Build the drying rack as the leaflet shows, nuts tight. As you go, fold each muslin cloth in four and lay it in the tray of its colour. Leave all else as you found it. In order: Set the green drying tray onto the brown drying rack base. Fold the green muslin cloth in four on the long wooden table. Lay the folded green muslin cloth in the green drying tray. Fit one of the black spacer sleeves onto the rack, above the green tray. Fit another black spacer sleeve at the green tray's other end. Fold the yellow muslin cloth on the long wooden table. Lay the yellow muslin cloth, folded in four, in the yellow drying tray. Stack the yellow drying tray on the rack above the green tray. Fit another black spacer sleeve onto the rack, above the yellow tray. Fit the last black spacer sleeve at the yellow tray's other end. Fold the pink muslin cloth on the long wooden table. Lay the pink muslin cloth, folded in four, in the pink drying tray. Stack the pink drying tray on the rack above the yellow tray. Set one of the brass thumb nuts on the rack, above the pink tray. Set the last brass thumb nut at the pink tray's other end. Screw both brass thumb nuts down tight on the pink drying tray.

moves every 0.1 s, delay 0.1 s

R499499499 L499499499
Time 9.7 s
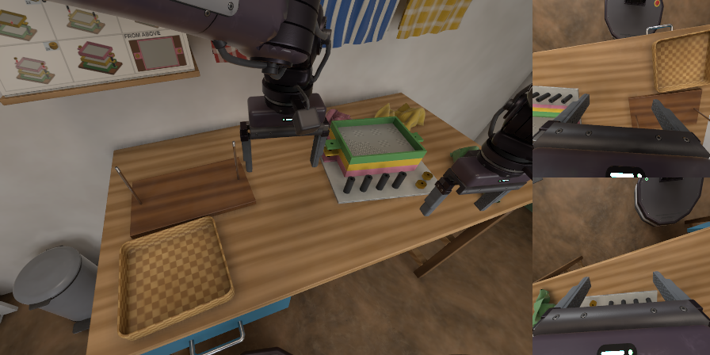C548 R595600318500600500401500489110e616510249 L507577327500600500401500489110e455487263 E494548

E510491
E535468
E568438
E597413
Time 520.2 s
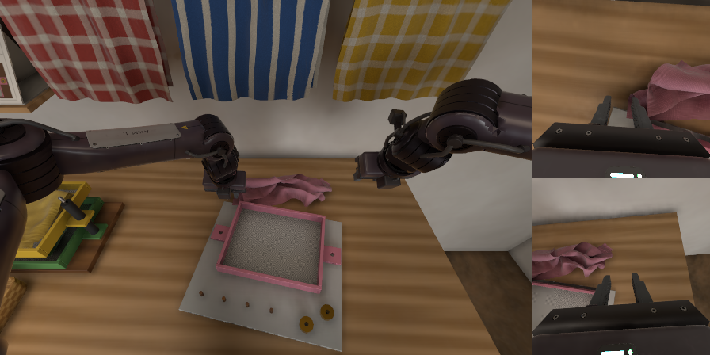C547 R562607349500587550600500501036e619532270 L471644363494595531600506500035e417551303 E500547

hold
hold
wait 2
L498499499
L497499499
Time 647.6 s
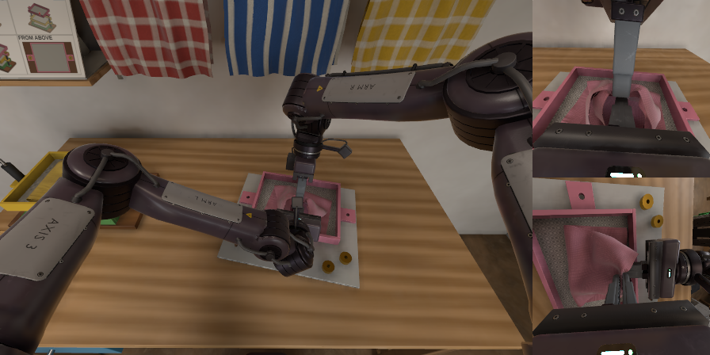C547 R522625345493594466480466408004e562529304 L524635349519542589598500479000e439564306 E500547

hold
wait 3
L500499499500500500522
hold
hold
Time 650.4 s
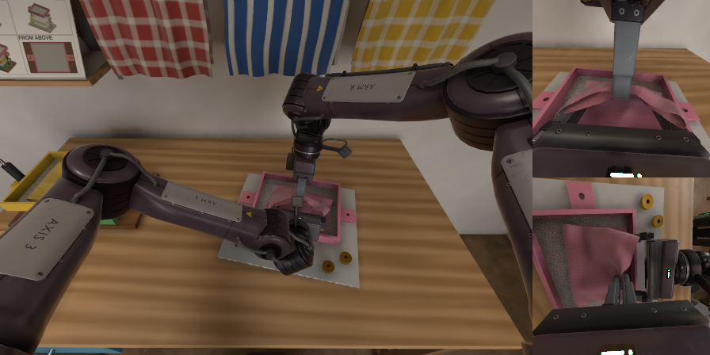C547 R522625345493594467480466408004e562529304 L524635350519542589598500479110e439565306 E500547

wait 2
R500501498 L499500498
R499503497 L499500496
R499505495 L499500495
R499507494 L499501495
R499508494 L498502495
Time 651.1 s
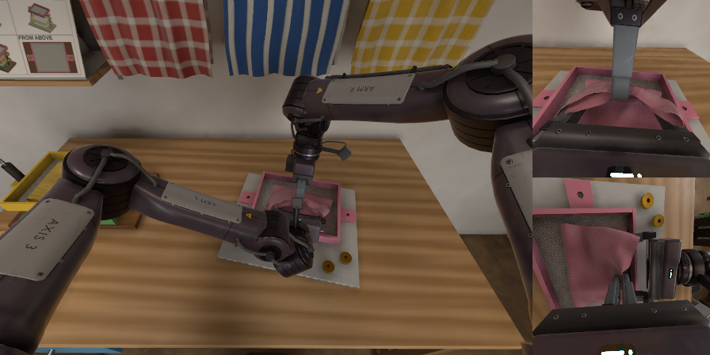C547 R522626344493594466480466408004e562530304 L524636348519542589598500479110e439565306 E500547

R499509494 L498502494499500500500
R499509494 L498502493
R499509494 L498502493
R499509494501500500500 L498501492
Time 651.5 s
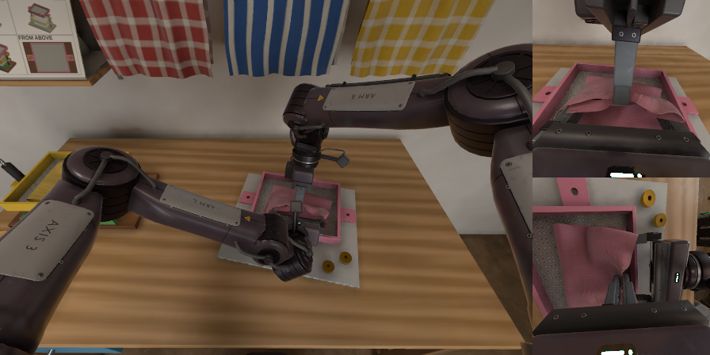C547 R522630342493594466480466408004e564532305 L523637347519543588598500479110e438566306 E500547

R499509495502500500500 L498500490
R499509496503500499500 L497499489
R499509495503500499500 L497498489
R499509495503500499500 L497498489
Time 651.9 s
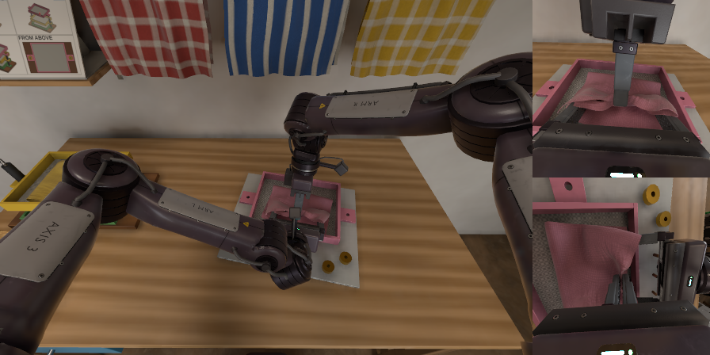C547 R521635340493595469480468407004e566534305 L522637343519543588598500479110e437567306 E500547

R499508496504500499500 L497499489
R499505497504500499500 L498498489
R500502498504500500500 L498495489
R500501499504500499500 L498494489
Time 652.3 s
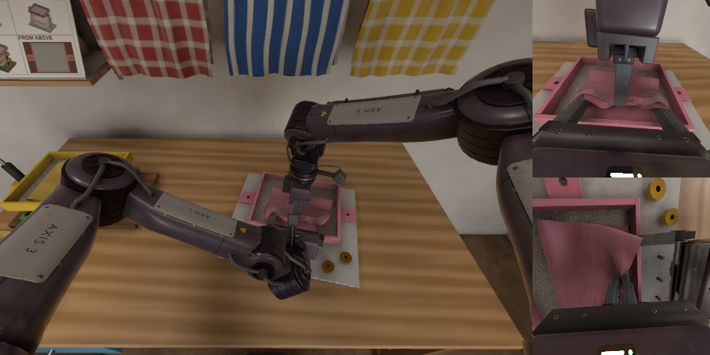C547 R521638339495596473480473406004e568535305 L521637339519543588598500479110e436568306 E500547

R500501499505500499500 L498495490
R499501498505500499500 L497495490
R500501498504500499500 L497495489
R500501499504500499500 L498495489
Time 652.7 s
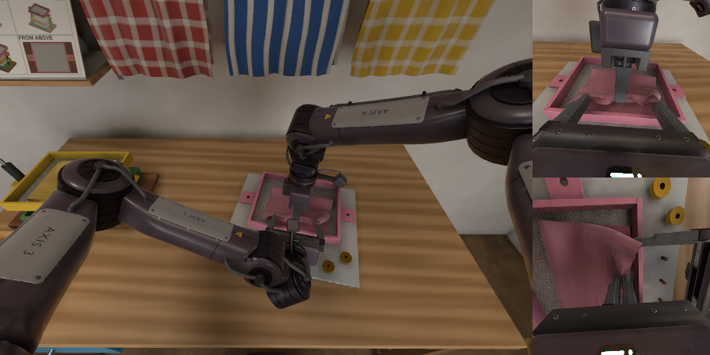C547 R521639339496598481479480404004e571535305 L520635334519543588598500479110e434570305 E500547

R499501499504500499500 L498495490
R499501499504500499500 L498494490
R500501498504500499500 L498495491
L498497493
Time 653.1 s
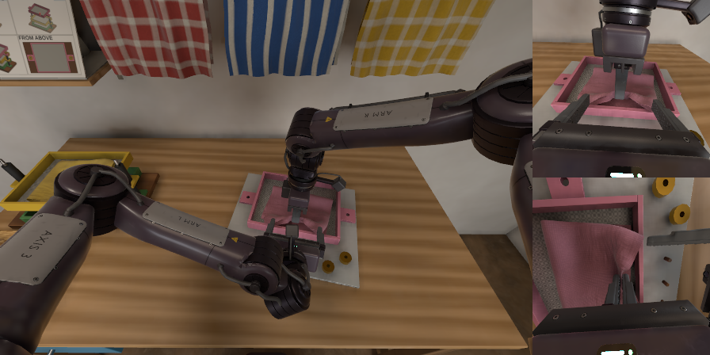C547 R521640339497599486479486403004e572534304 L519633330519543588598500479110e432573304 E500547

R500500499502500500500 L499497495
L500498497
hold
hold
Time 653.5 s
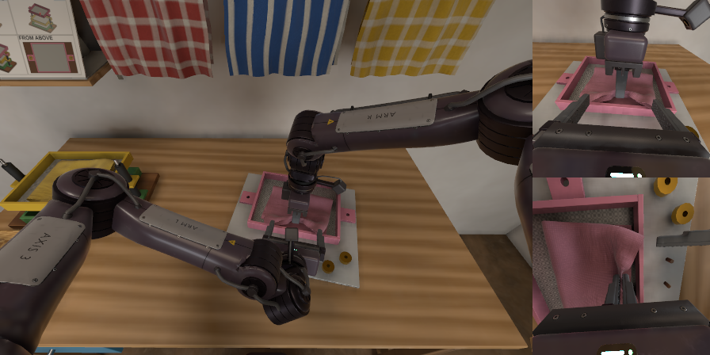C547 R521640339498599490479489403004e573534304 L519632328519543588598500479110e431574304 E500547

hold
R500499499502500499500 L496496496499500500492
R500499499503500499500 L493492492499500501477
R499499499505500499500 L489488489498499501500
R499500499506500499500 L486486489498500500472
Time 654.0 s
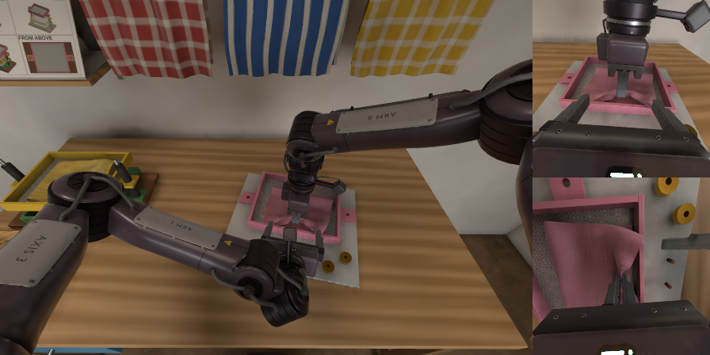C547 R521640339499600492479492403004e573534304 L518630326518544588598501479104e429576302 E500547

R500500500507500499500 L482487493498501500500
R500500500507500499500 L479488498497501501493
R500500500507500498500 L476492504496501501500
R500500500506500498500e498495499 L474495509496502501493
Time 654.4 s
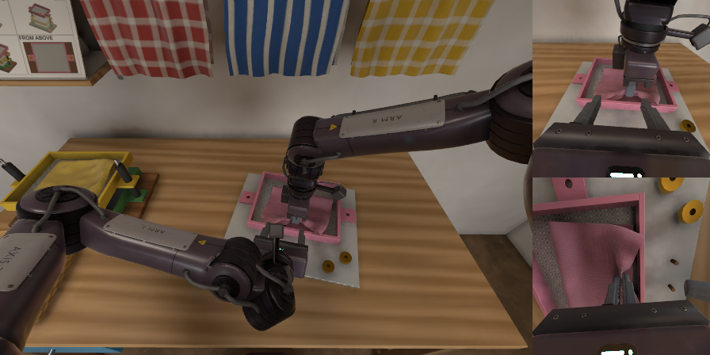C547 R521641339500600502479502402004e575533303 L510625324519548586598501478069e417579298 E500547

R500500499506500499500 L473495511496502501500
R500500499506500499500 L473496511496502501493
R501499500507500498500 L474496510496503501500
R501499500507500498500 L475495511496502501493
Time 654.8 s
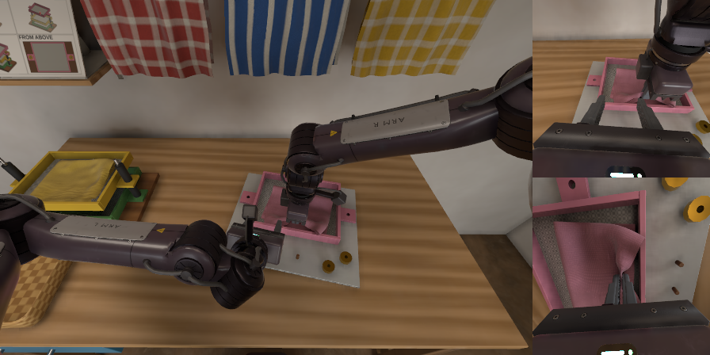C547 R521641340502599511479511403004e575531303 L499623328520554582597501475055e403574291 E500547

R501500499507500499500 L475497512496501501500
R500501500508500499500e501504501 L476499514496501501494
R500501500510500498500 L480500517497500501500
R501500500511500497500 L483502520497498501493
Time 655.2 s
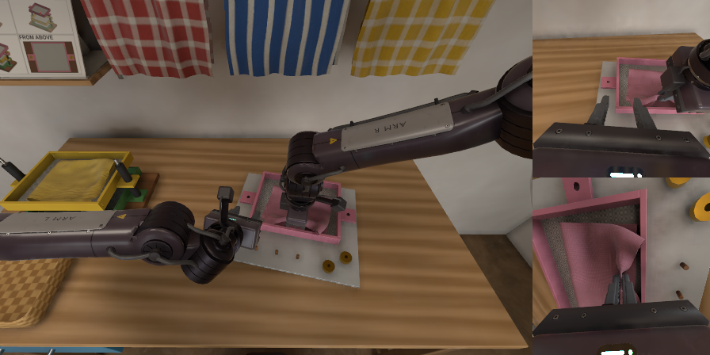C547 R521641340504598521479521404004e575531303 L489622333522559578596500473042e392567284 E500547

R501500501512500497500 L484503522496497501500
R501500501513500497500 L483503522496497501494
R501501500512500497500 L485502520497497501500
R501500500510500498500 L486502517497497501497
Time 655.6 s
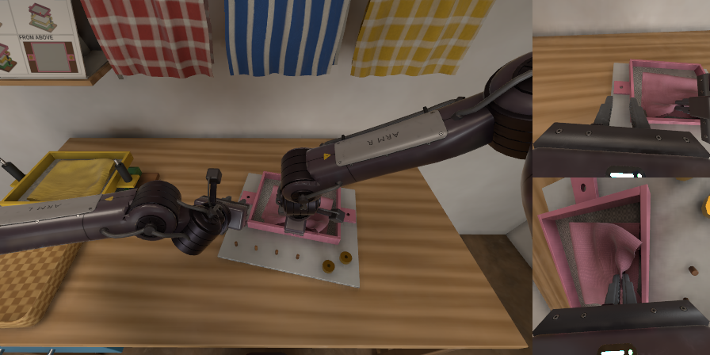C547 R521641341508592537480538410004e572531304 L481623342519563575597500476029e389566282 E500547

R501500499508500499500 L489501513498498501500
R501500499506500499500 L493501510498499501500
R500500499503500499500 L497500505
hold
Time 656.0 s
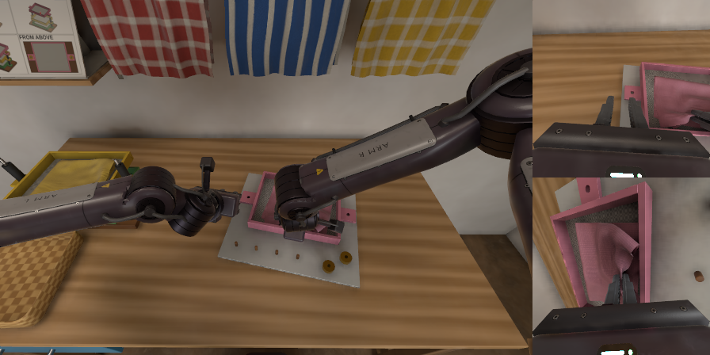C547 R521641341511585551482552416004e569532305 L475624350515567573598500479026e389565282 E500547

hold
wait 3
R502500500 L502499499
hold
hold
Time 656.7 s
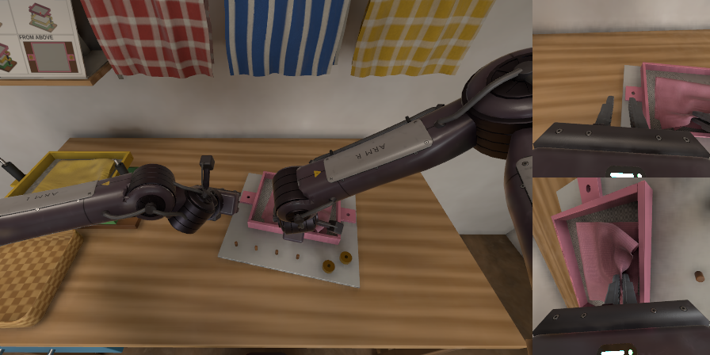C547 R521641341511585551482552417004e569532305 L475624351515567573598500479026e389565282 E500547

hold
hold
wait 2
R501500499501500500510
hold
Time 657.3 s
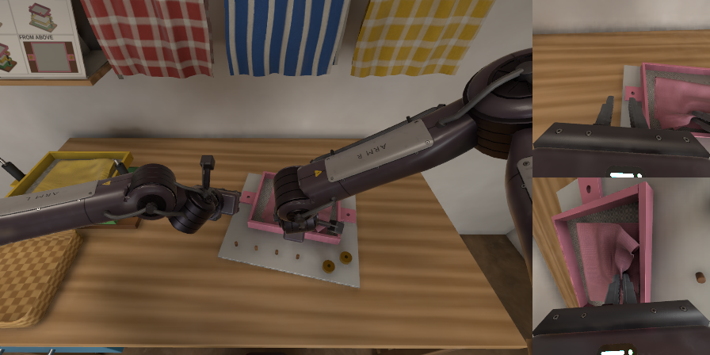C547 R522641341511585551482553417004e569532305 L475624351515567573598500479026e389565282 E500547

R500500498500500500500
R500500499
hold
hold
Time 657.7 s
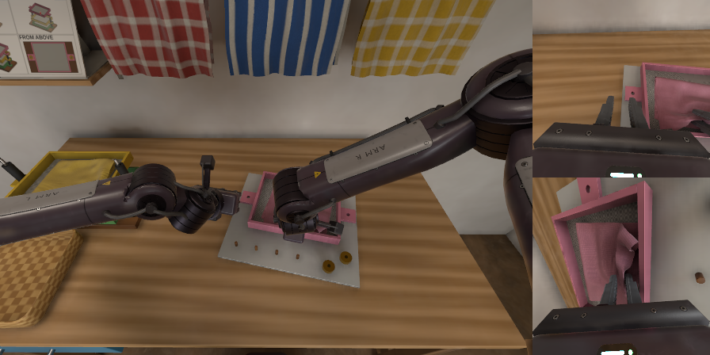C547 R522642341511585552482553417014e569532305 L475624351515567573598500479026e389565282 E500547

R501499499
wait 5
R500499499
hold
hold
hold
R501496497
R501492494
R501489492
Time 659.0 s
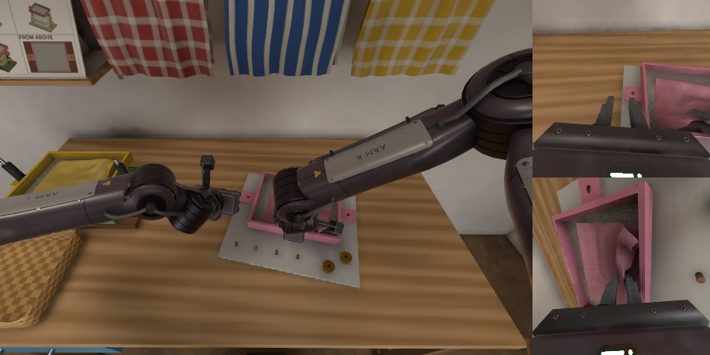C547 R522641341511585552482553417014e569532304 L475624350515567573598500479026e389565282 E500547

R502487490
R503485489499500500500
R503484489e505488495
R505485492498498499500e507487494
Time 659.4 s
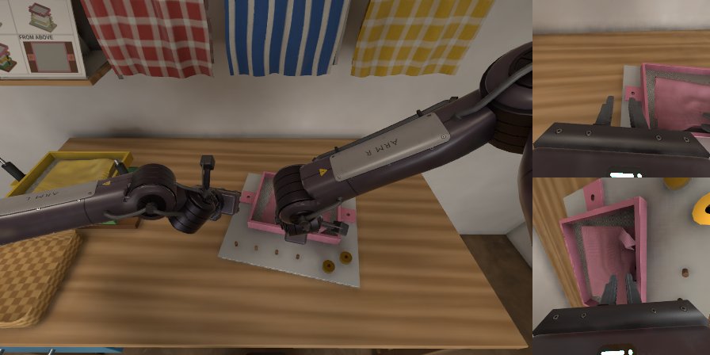C547 R522637337511585551482553417014e571529303 L475624350515567573598500479026e389565282 E500547

R507487495497495498500
R509490497496492497500
R511492499496490496500
R512492499495489495500
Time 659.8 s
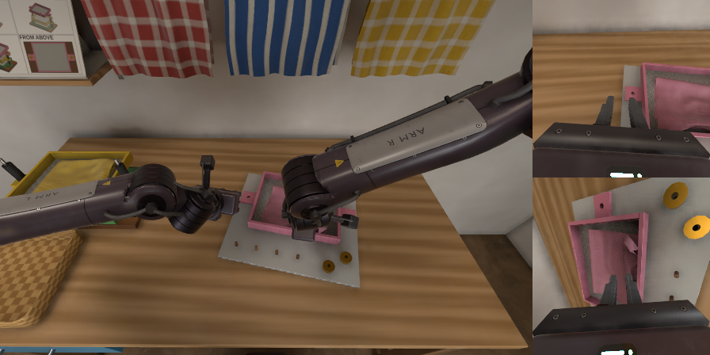C547 R525630335510587548490549414014e575523300 L475624351515567573598500479026e389565282 E500547

R511492499495490496500
R511492499496490496500
R512492500496489496500
R511492499496489496500e515498492
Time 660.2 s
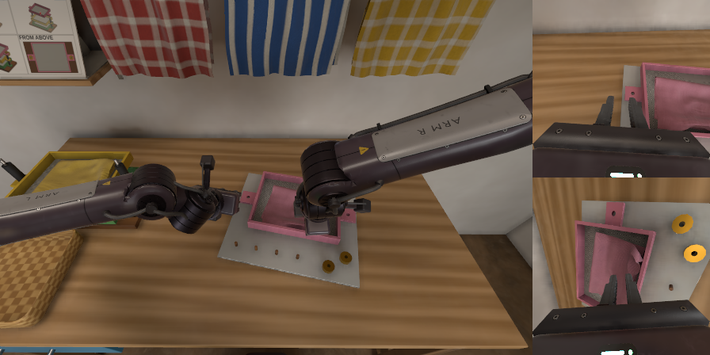C547 R529627335509590544507543410014e582520296 L475624351515567573598500479026e389565282 E500547

R511492499496490496500e516504494
R511492499496491496500e513505495
R510493500496492496500
R508495500497493497500
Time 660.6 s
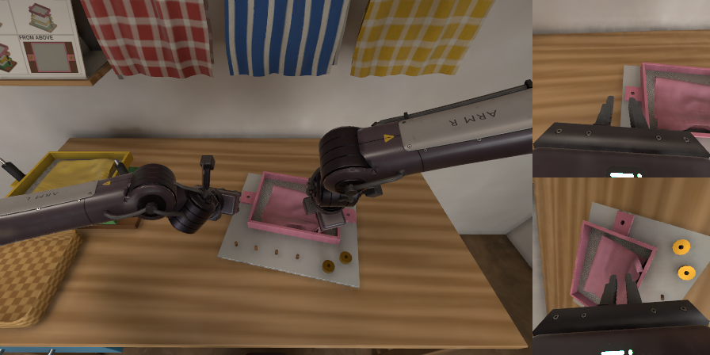C547 R534624335508592539524536410014e589520293 L475624351515567573598500479026e389565282 E500547

R506496499498495498500
hold
hold
hold
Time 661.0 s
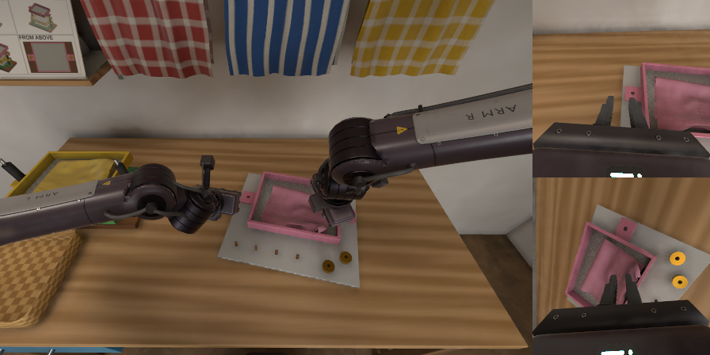C547 R537622335508593536532532411014e592519291 L475624351515567573598501479026e389565282 E500547

R500500501499497499504
R499501503498495499508e502507503
R499503504497492499500
R499504505496490499510
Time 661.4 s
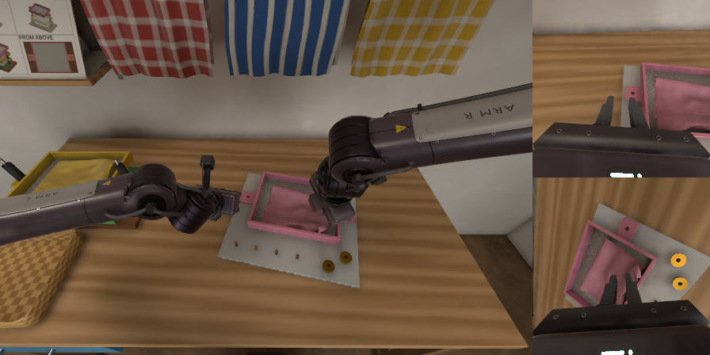C547 R536622336507593535535531412018e592521292 L475624351515567573598500479026e389565282 E500547

R499504507496488498500
R498504508495487498505e499508504
R498505507495487498500
R499505507495487498505
